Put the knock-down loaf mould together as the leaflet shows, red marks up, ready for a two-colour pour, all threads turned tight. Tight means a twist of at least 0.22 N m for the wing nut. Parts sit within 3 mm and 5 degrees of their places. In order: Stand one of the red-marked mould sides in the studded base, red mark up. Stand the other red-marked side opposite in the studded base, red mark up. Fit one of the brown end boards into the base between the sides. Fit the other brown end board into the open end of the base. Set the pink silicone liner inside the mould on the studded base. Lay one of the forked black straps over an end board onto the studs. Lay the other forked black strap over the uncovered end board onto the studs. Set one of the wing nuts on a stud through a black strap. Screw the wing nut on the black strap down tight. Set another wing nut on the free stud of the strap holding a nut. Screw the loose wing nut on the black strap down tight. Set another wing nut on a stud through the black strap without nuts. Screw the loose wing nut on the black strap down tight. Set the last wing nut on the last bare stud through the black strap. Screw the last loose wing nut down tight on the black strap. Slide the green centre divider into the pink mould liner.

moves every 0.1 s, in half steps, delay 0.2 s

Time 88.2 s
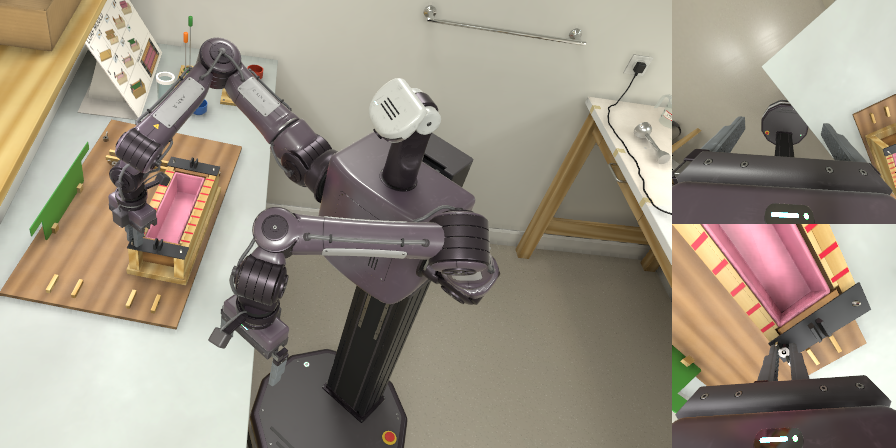C544 R427790515501600500579500438014e466695573 L502740408500600500425500567110e579668424

hold
hold
hold
hold
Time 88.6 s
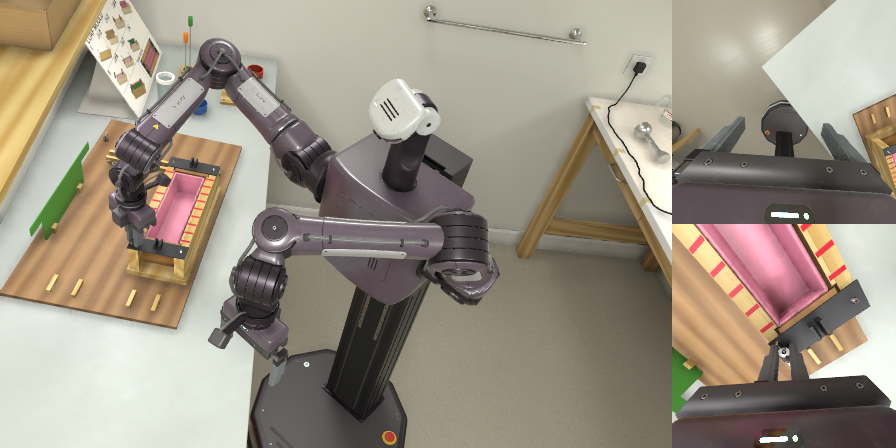C544 R427790515501600500578500437014e466695573 L502740408500600500425500567110e579668424

R503498501500500500532
hold
hold
hold
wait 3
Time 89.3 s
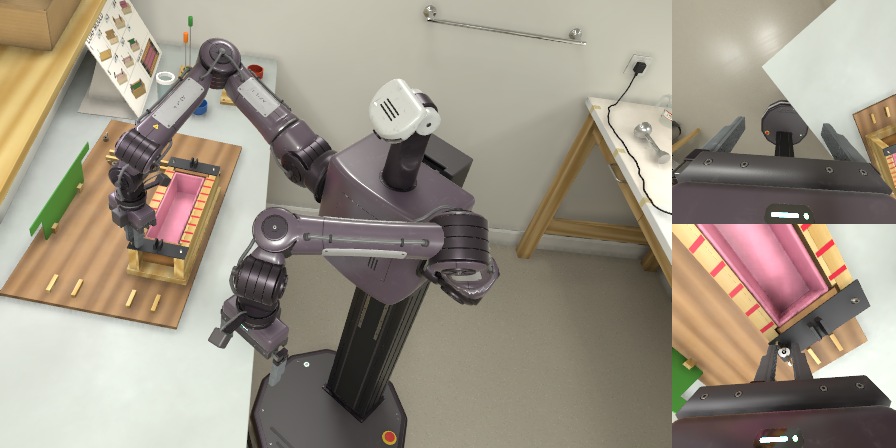C544 R427790515501600500578500437035e466695573 L502740408500600500425500567110e579668424

hold
hold
R502482505
R500458511e513476501
R492452532500494500500e526460504
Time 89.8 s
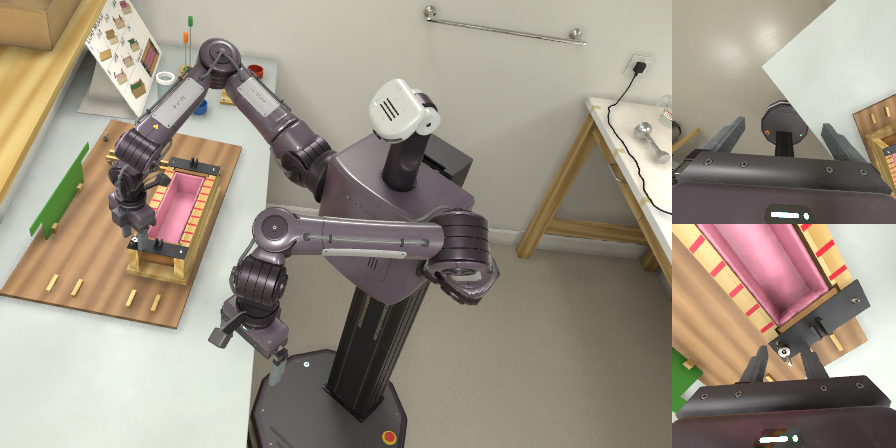C544 R427790515501600500578500437046e466695573 L502740408500600500425500567110e579668424

R481462561500490500500e532466512
R470486584498486501500e528484523
R465510599501482502500
R464520606501482502500
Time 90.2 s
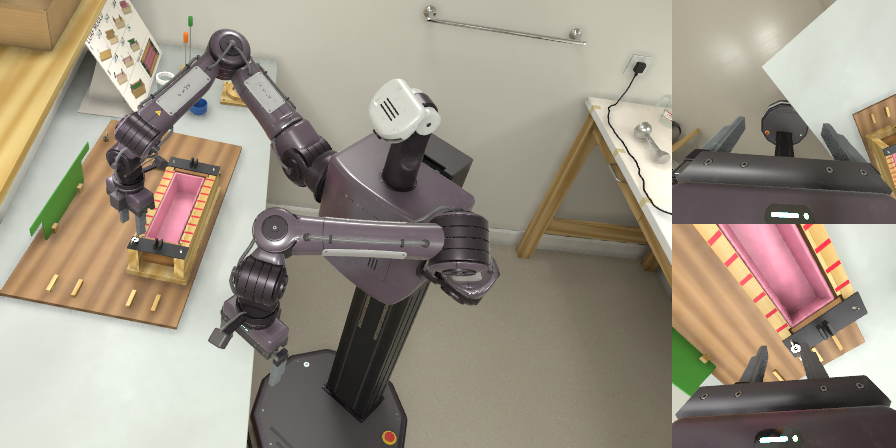C544 R424782523501600500580499440046e472689576 L502740408500600500425500567110e579668424

R464524606500484500500
R463524604500482500500
R463522604501482502500
R465522603501482502500
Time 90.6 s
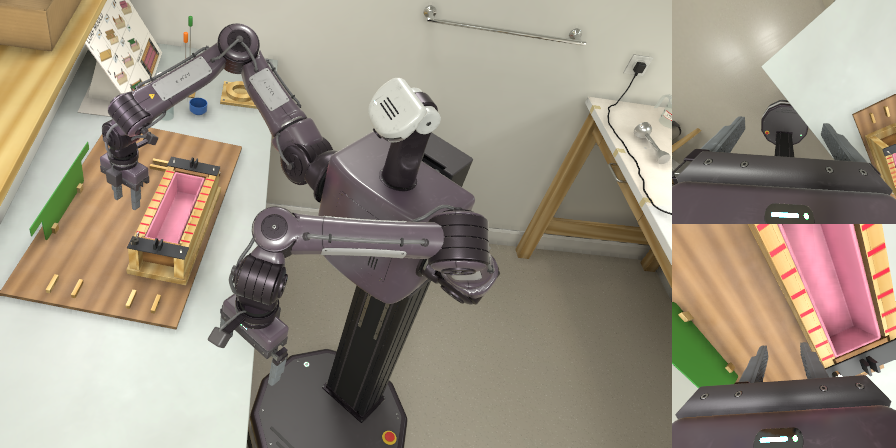C544 R415786545501600500587499451046e477688581 L502740408500600500425500567110e579668423

R465524603501482502500
R463524604501482502500e477516488
R463524604501482502500e471522484
R463524604501482502500
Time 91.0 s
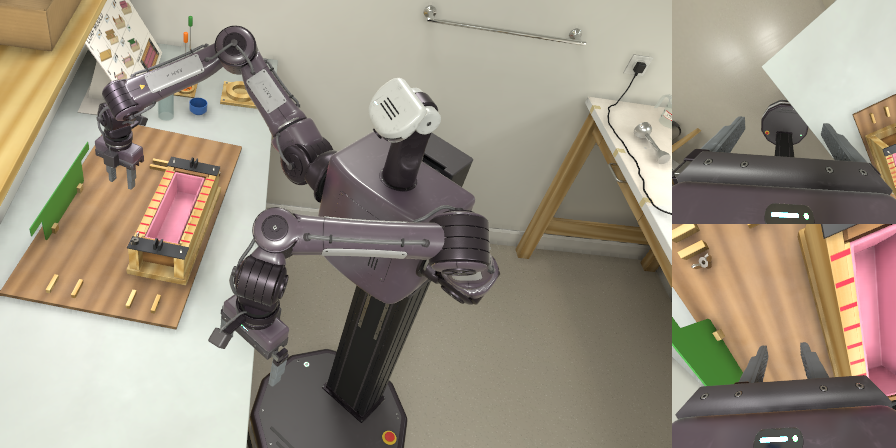C544 R407792569501600500593499464046e476690581 L502740408500600500425500567110e579668423

R462524602501484502500
R465526599501484502500
R467528593501484502500
R474528575501486502500
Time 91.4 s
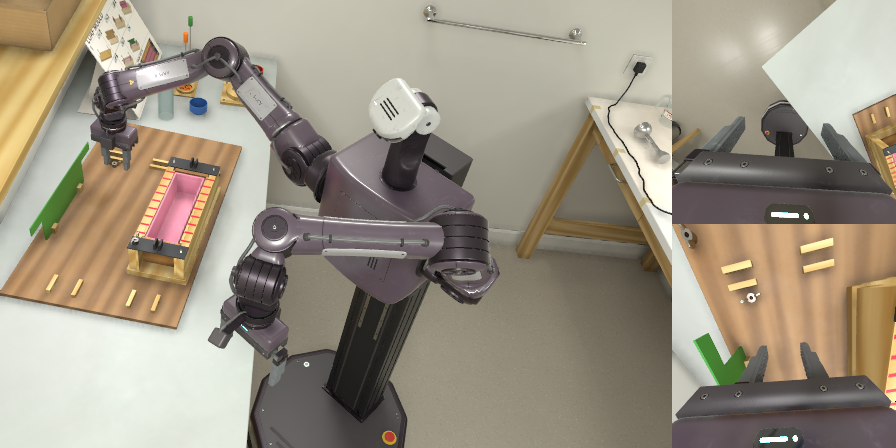C544 R397798592500600500597500477046e469697579 L502740408500600500425500567110e579668423

R483526551501492502500
R494520527501496502500
R502510510
R504502500
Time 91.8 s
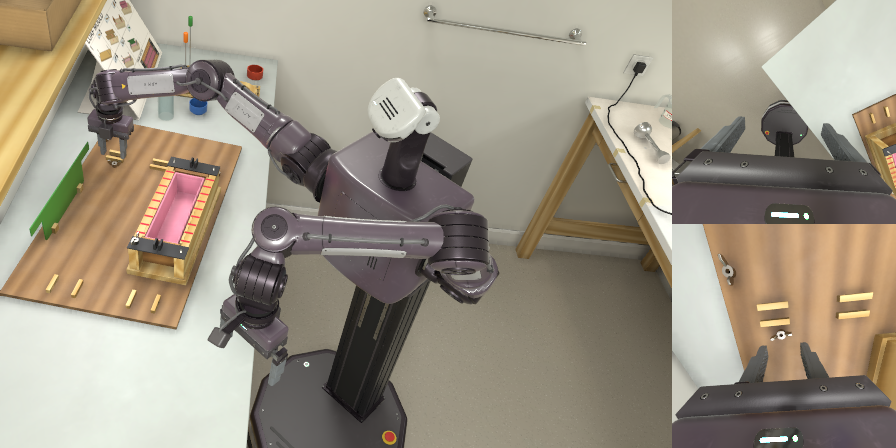C544 R391804609500600500599500487046e462710576 L502740408500600500425500567110e579668423

hold
hold
hold
hold
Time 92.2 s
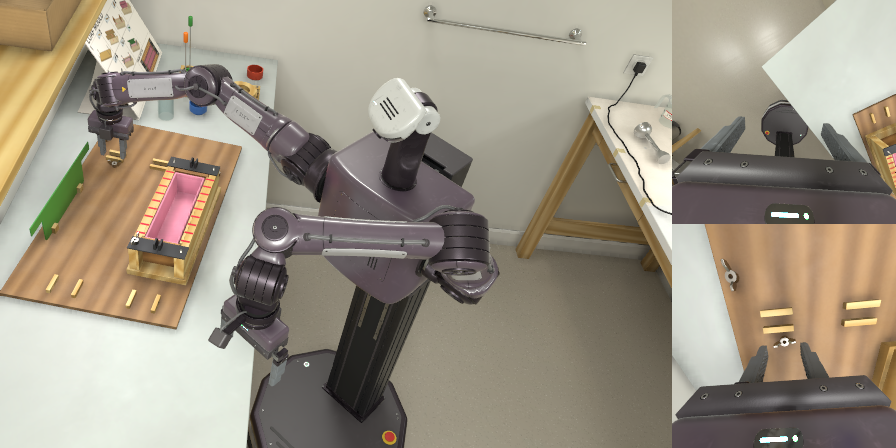C544 R390806610500600500599500488046e462712576 L502740408500600500425500567110e579668423

hold
R509496500
hold
hold
hold
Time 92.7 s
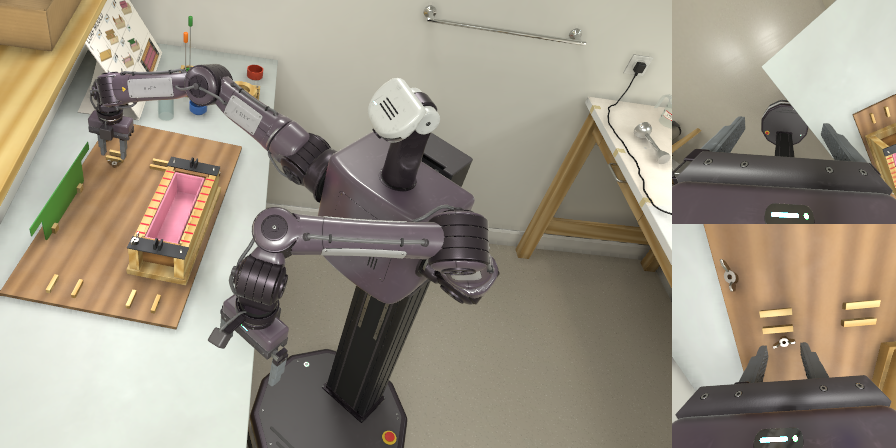C544 R391806611500600500599500488046e462712576 L502740408500600500425500567110e579668423

R507508497
R507520497497500499500
R506524499
R505522502
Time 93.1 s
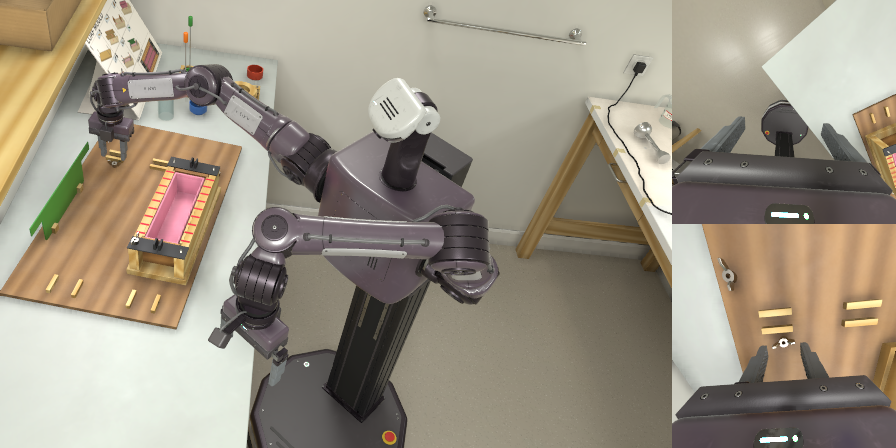C544 R391808610500600500599500488046e462712576 L502740408500600500425500567110e579668423

R506520499
R506514499
R506506499
hold
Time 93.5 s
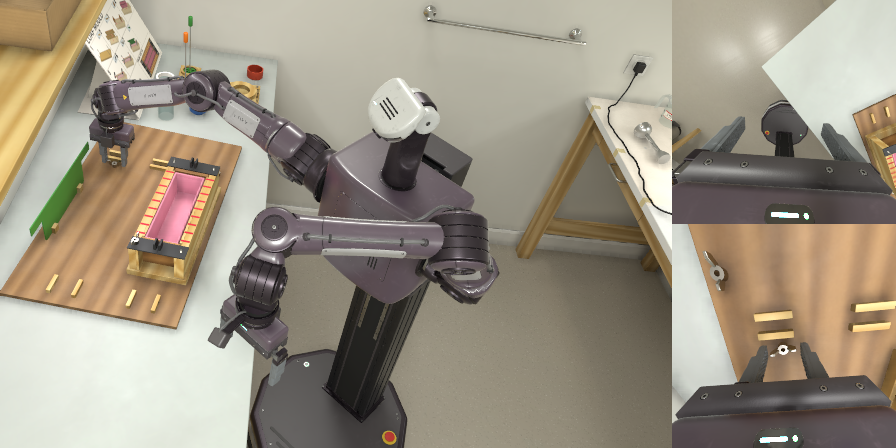C544 R391813610501600499599499488046e461716576 L502740408500600500425500567110e579668423

hold
hold
R506496499501500502460
R506496499501500502460
R506496499500500500460
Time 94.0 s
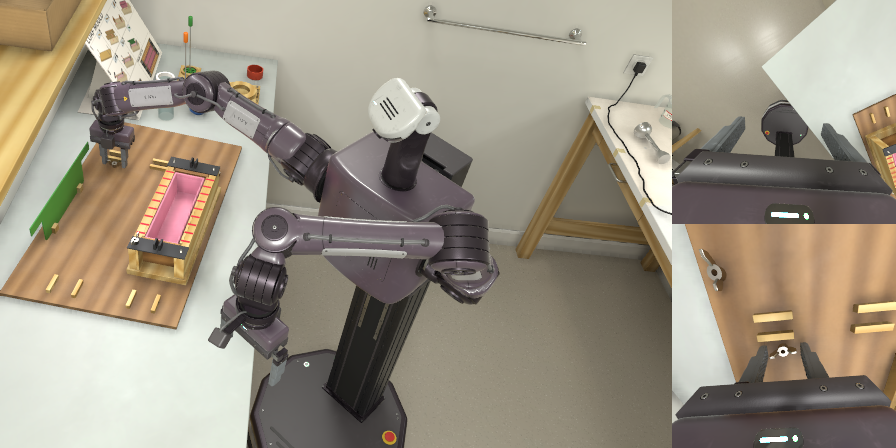C544 R391814610500600499599500488046e461717576 L502740408500600500425500567110e579668423

hold
hold
R506496499500500500462
hold
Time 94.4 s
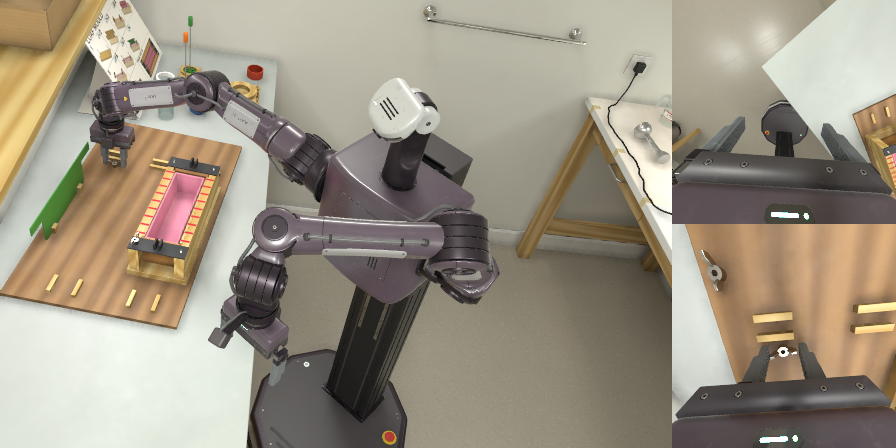C544 R391814611500600499599500488038e461717576 L502740408500600500425500567110e579668423

hold
R508484494500498500500
R513460485501494502500
R520448471501486502500
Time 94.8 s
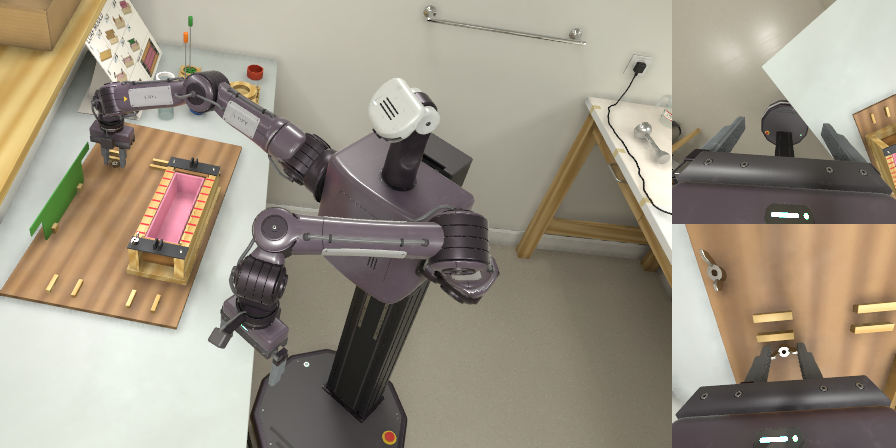C544 R391814610500600499599499488037e461716576 L502740408500600500425500567110e579668423

R534450458500480500500e523428503
R540456452499476498500e527430501
R545458445500470500500e531434501
R554462425500462500500
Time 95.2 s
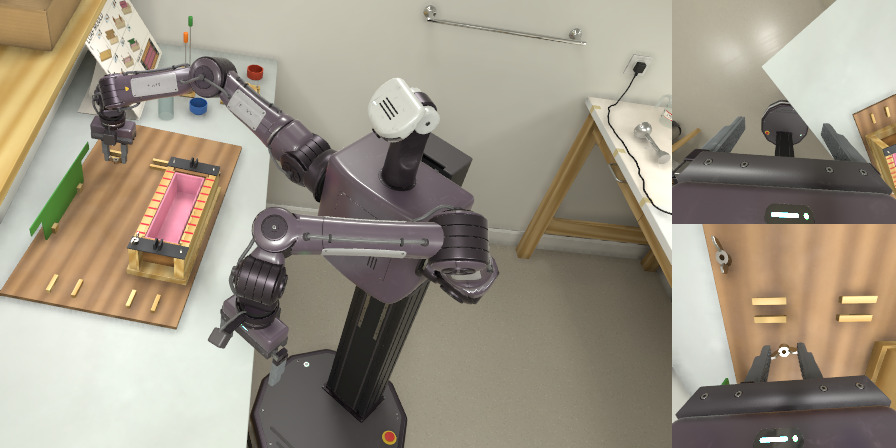C544 R394806605500600500600500498037e465705578 L502740408500600500425500567110e579668423

R563462410500454500500
R569464404499450498500
R568468402499450498500
R568470402497450499500
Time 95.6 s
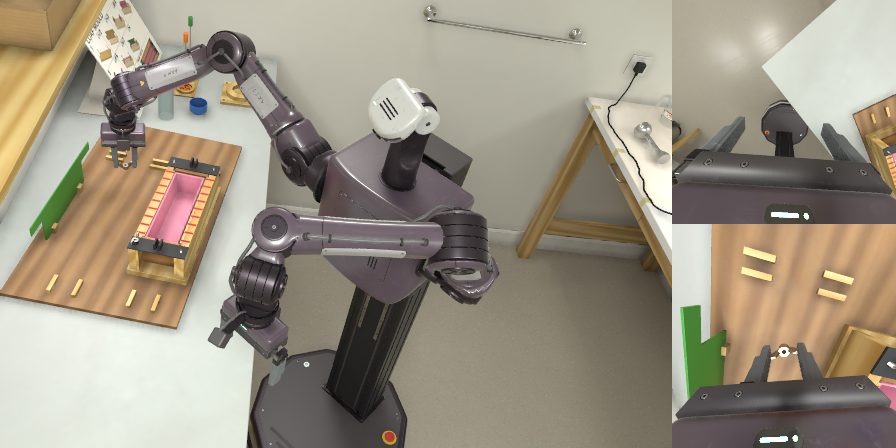C544 R405797589499600500596501526037e475688578 L502740408500600500425500567110e579668424

R566470403497450499500
R567470404500450500500e534470498
R567470404500450500500e531496526
R567470404499450498500e524520544
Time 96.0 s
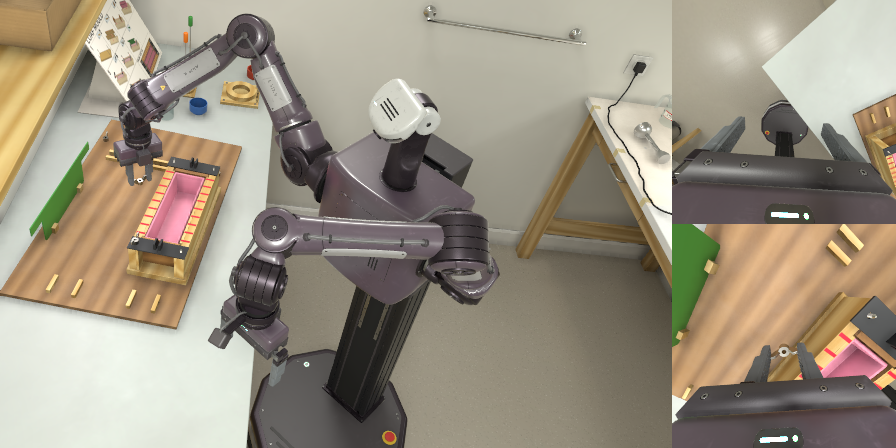C544 R420790567500600500579501561037e485675574 L502740408500600500425500567110e579668424

R567470404499450498500e510536546
R565470405500450500500e497532532
R564470403500450500500
R566472403499450498500
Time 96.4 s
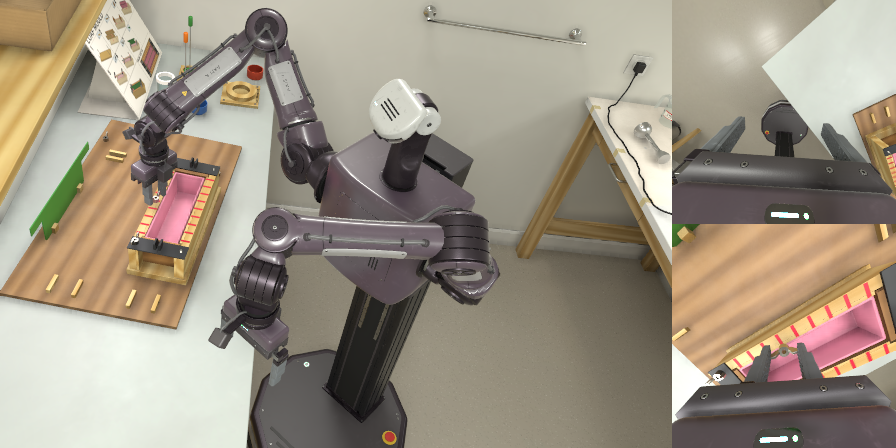C544 R434784546500600500550500587037e491677583 L502740408500600500425500567110e578668424

R569480404499450498500
R566494407499452498500
R555510423499460498500
R537528451497474499500
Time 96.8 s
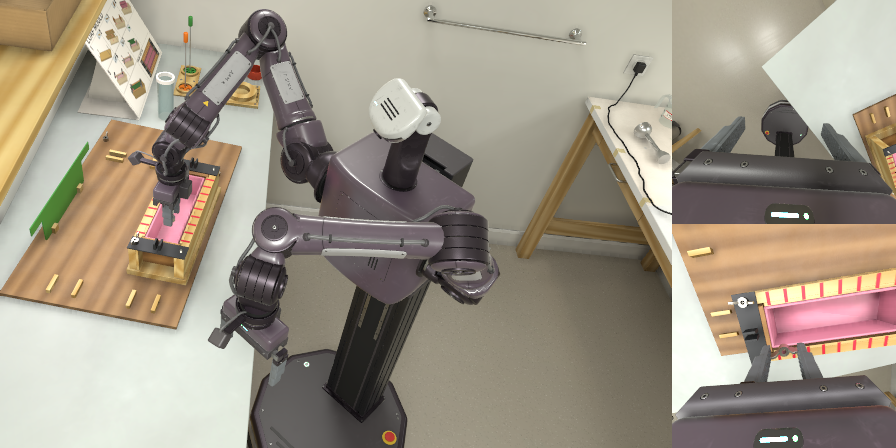C544 R449778524499600500513500599037e489678582 L502740408500600500425500567110e578668424

R519534474497488499500
R509522491500496500500
R504510498
hold
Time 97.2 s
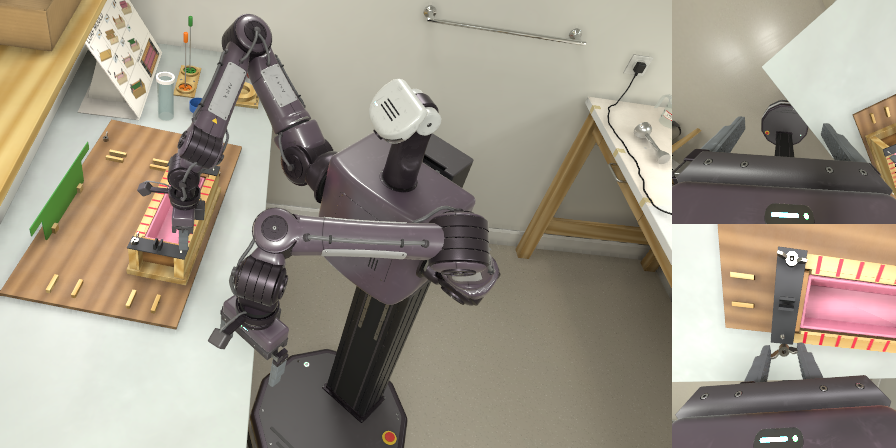C544 R457783512500600500491500600037e480680576 L502740408500600500425500567110e578668424

hold
hold
hold
hold
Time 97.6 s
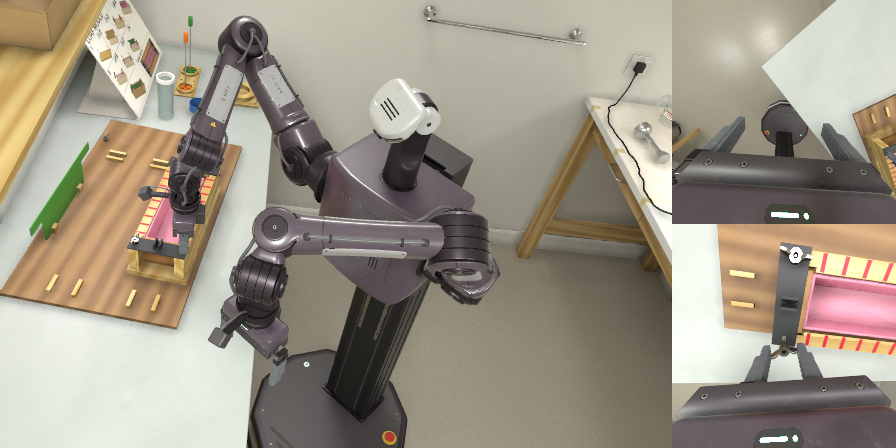C544 R457785512500600500491500600037e479680575 L502740408500600500425500567110e579668424

hold
R501498502
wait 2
R503498501
R501502502
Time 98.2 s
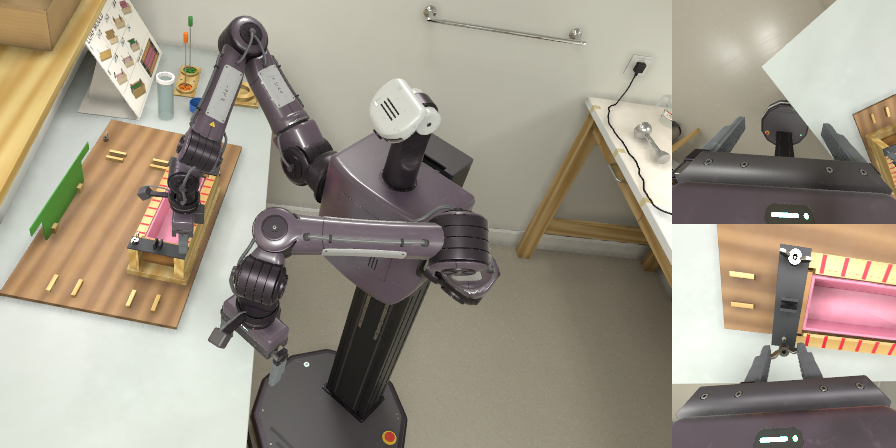C544 R457785512500600500491500600037e479680575 L502740408500600500425500567110e579668424

R496504502
R495506502
R496508502
R496508500
R498506501
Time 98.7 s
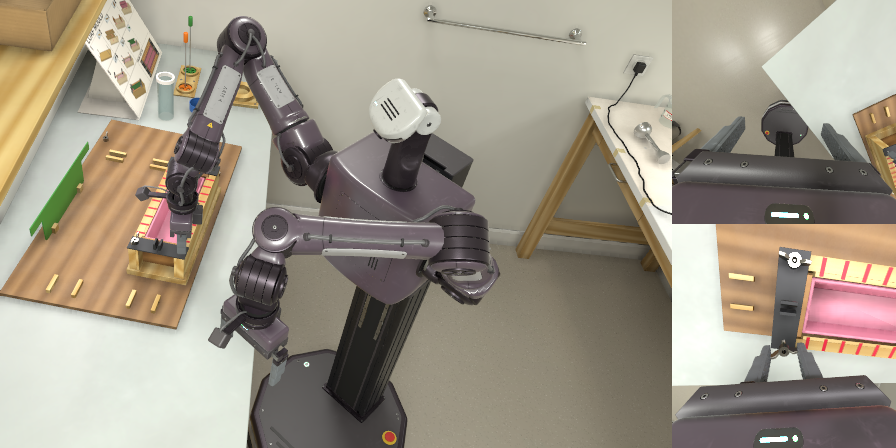C544 R455786512500600500491500600037e479681575 L502740408500600500425500567110e579668424

R503508501
R504510500
R503510501
hold
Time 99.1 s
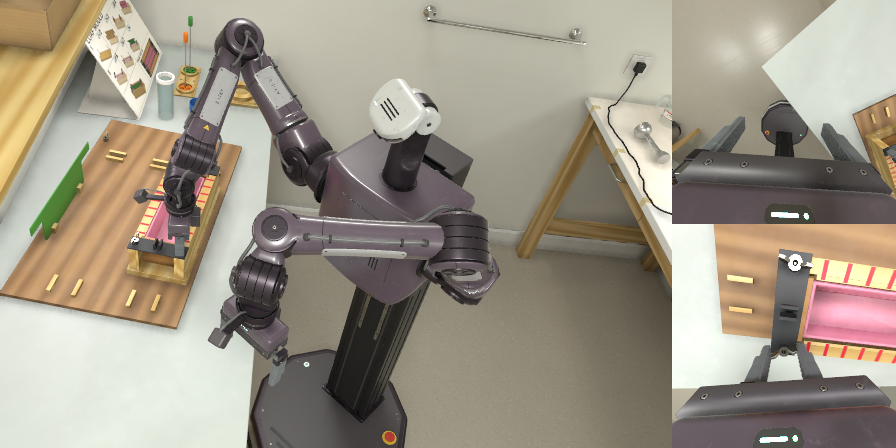C544 R454788512500600500491500600037e477682574 L502740408500600500425500567110e579668424

R501498502
hold
hold
hold
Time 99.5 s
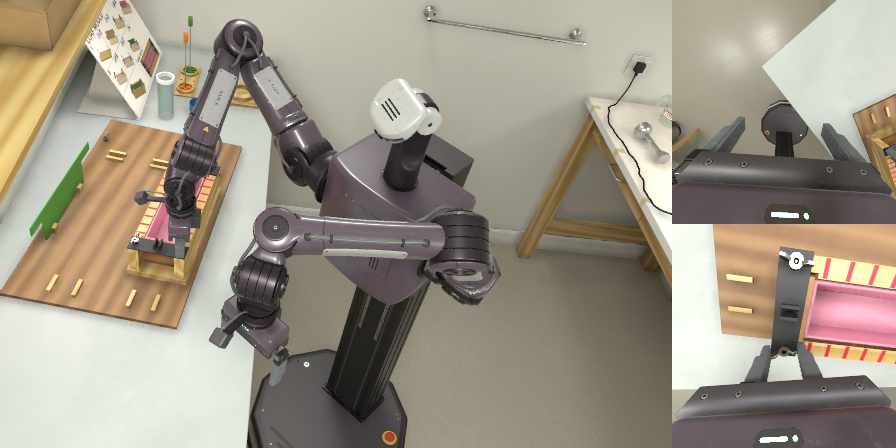C544 R455789512500600500491500600037e477682574 L502740408500600500425500567110e578668424

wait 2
R503500501499544503500
R503500501499586503500
R503500501500600500500
R503500501500602500500
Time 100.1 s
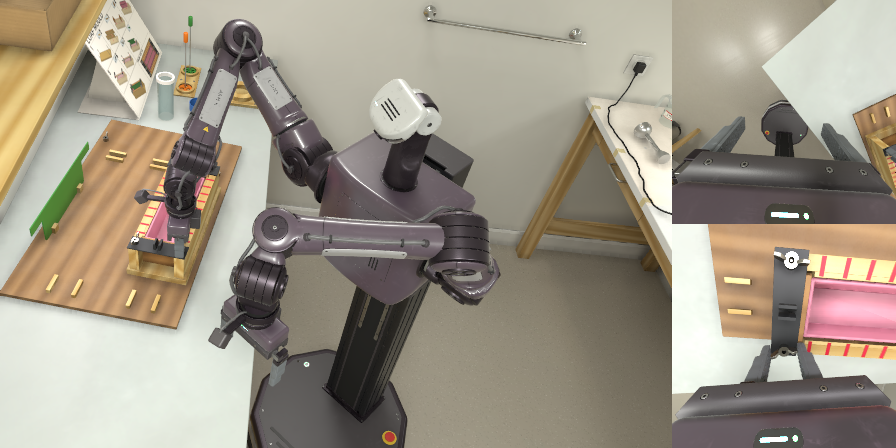C544 R455789512500600500504500600037e476683575 L502740408500600500425500567110e578668424

R503500501500602500500e490518507
R503500501500602500500
R503500501500602500500
R503500501500602500500
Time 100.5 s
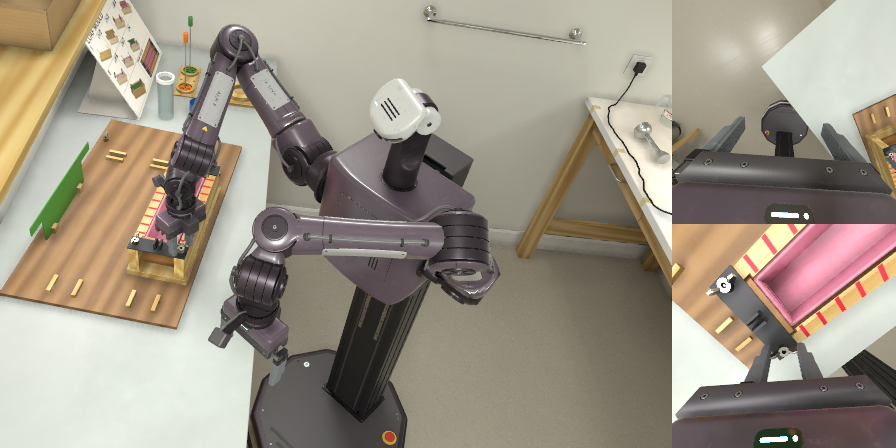C544 R455789512500600500572500569037e474688577 L502740408500600500425500567110e578668424

R503500501500602500500e491518504
R503500501500594500500
R503500501500558500500
R503500501500520500500
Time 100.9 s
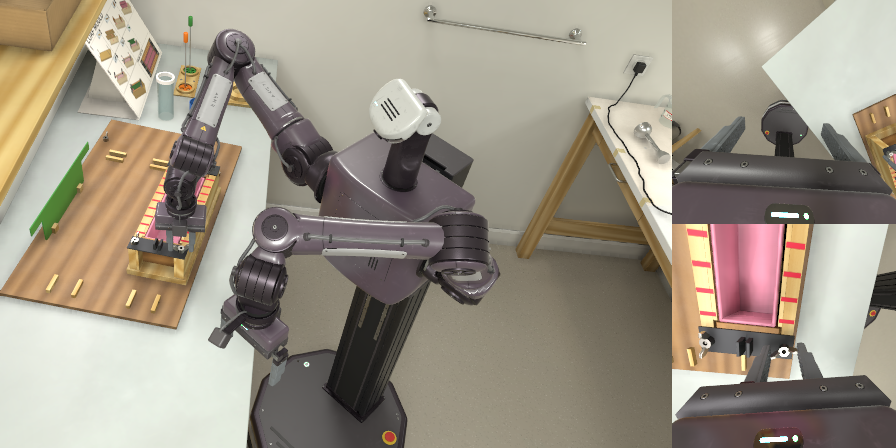C544 R455789512500600500600500499037e473692579 L502740408500600500425500567110e578668424

hold
hold
R501500502500500500510
R501500502500500500508
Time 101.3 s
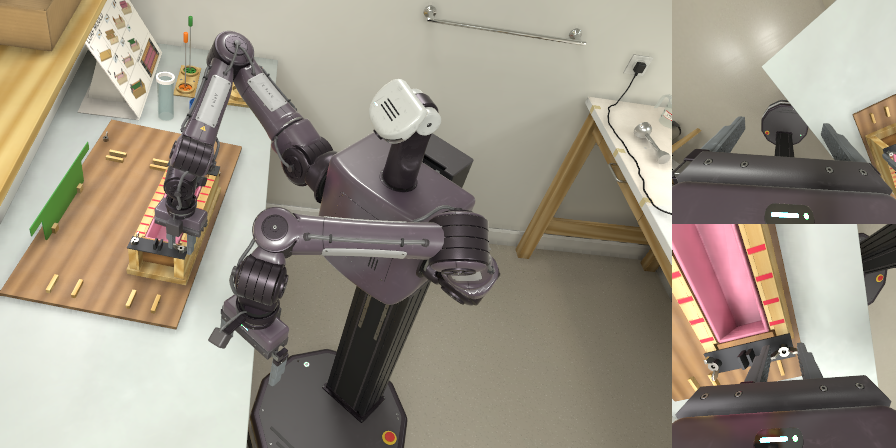C544 R455789512500600500596500473037e472693580 L502740408500600500425500567110e578668424

hold
hold
R504498500500494500500
R504498500500464500500
R504498500500430500500
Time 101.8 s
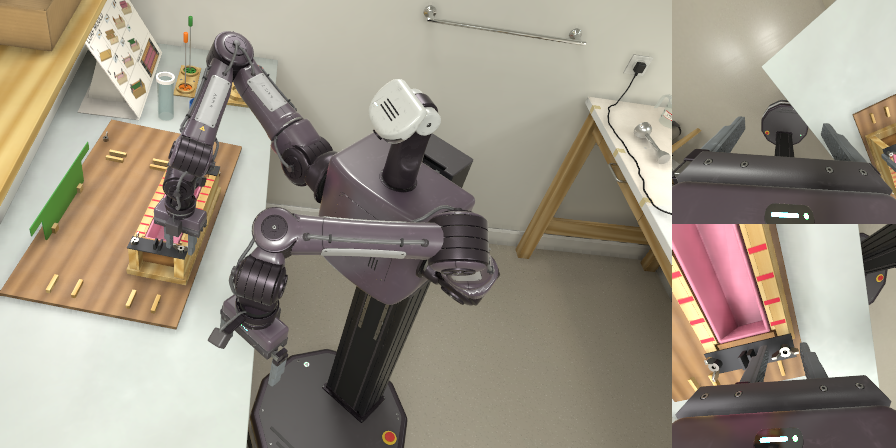C544 R454789512500600500596500473045e472693580 L502740408500600500425500567110e578668424

R503498501500416500500
R503498501498412501500e507478490
R503498501498412501500
R503496501501414502500
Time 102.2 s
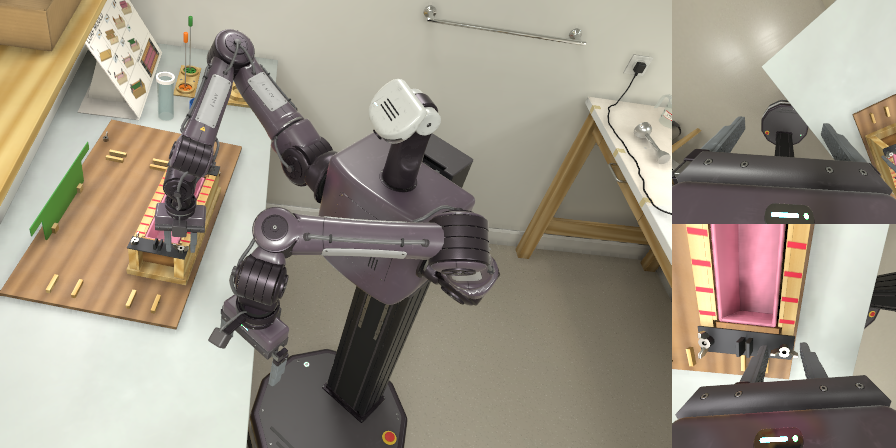C544 R455789512500600501599499517045e473691579 L502740408500600500425500567110e579668424

R503498501501412502500
R503496497500418500500
R505492487500450500500
R509488476
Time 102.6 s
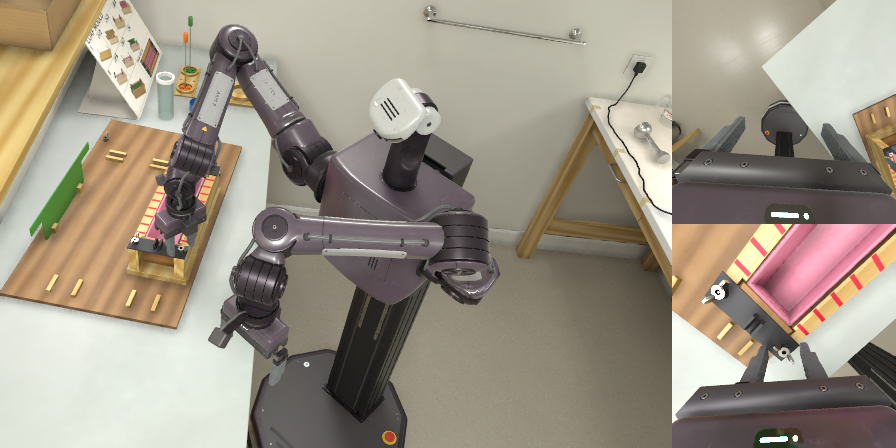C544 R455789512500600500566500575045e474687577 L502740408500600500425500567110e579668424

R513490466
R514496459
R504498459
R487498466497500499500
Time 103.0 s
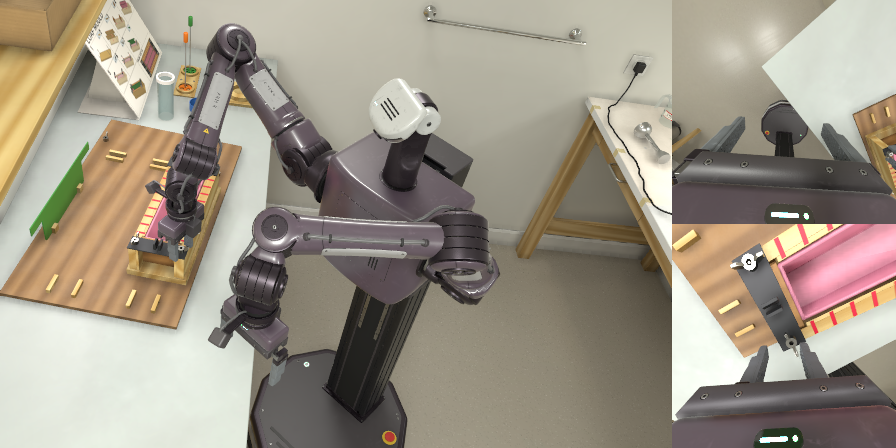C544 R456787507500600501548500588045e473685573 L502740408500600500425500567110e579668424

R470498483
R462498504
R461498526
R467498539
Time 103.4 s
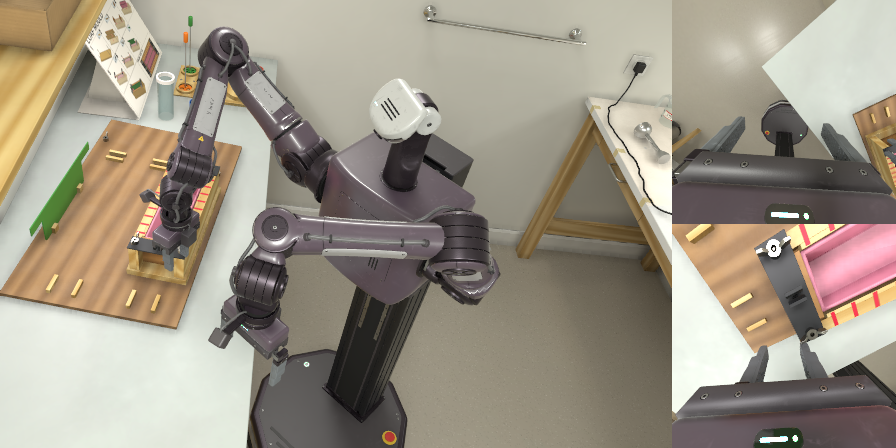C544 R453787501500600500548500588045e469684566 L502740408500600500425500567110e579668424

R483498545
R502498543e518500525
R521498532
R536498517
